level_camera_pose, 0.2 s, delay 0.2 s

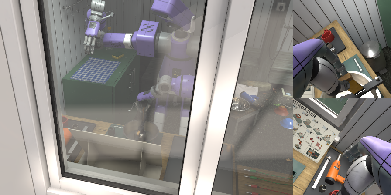R -246 611 1503, 0 100 0, -22 0 -98, 96, tips 15 -12 123, 21 106 124, 4 106 125, -13 107 122. L 25 899 1377, -3 100 7, 97 5 -25, 7, tips 15 -35 124, 21 -58 125, 3 -58 126, -12 -52 121. Base. Camera 1087, 2 51 86, 100 -5 0
R438653626500600500478500402096t500500500i500500500m500500500r500500500 L506725594497600507597505475007t500500500i500500500m500500500r500500500 B500500500

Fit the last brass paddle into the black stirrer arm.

R439653626 L506726594497600507597505475000t501488496i500507497m500505498
